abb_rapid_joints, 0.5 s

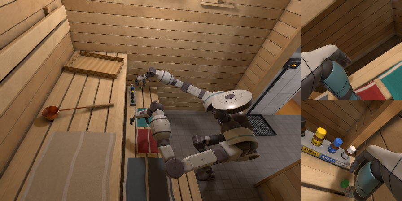R joints 71 62 -4 81 50 -72 2, 809 -744 70, -3 -14 -99, 98 -20 0, 43, tips 21 26 153, 30 89 154, 5 90 154. L joints 123 19 -72 103 45 -98 74, 814 -105 167, 0 0 -100, -100 0 0, 119, tips 22 14 152, 30 -130 154, 6 -130 154. Torso joints 121. Base. Camera 867 707 1230, -10 -71 -69, -99 4 11
T_ROB_R: MoveAbsJ [71.2,61.6,-3.8,80.9,49.5,-72.2,2.0], vmax, fine, tool0;
T_ROB_R: g_MoveTo 43.1;
T_ROB_R: Set_thumb [21.2,26.3,153.1];
T_ROB_R: Set_index [30.4,89.4,154.5];
T_ROB_R: Set_middle [5.2,90.1,153.9];
T_ROB_L: MoveAbsJ [122.9,18.7,-72.4,103.2,45.1,-97.6,73.9], vmax, fine, tool0;
T_ROB_L: g_MoveTo 119.0;
T_ROB_L: Set_thumb [21.6,13.6,151.9];
T_ROB_L: Set_index [29.9,-129.7,153.6];
T_ROB_L: Set_middle [5.8,-130.2,154.5];
Set_torso [121.4];
Set_base [0.0,0.0,0.0];

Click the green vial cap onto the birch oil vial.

T_ROB_R: MoveAbsJ [70.2,61.1,-3.8,80.0,48.9,-70.4,1.5], vmax, fine, tool0;
T_ROB_R: g_MoveTo 43.7;
T_ROB_R: Set_thumb [21.3,25.7,153.1];
T_ROB_R: Set_index [30.3,88.7,154.5];
T_ROB_R: Set_middle [5.2,89.6,153.9];
Set_base [0.0,0.1,0.0];
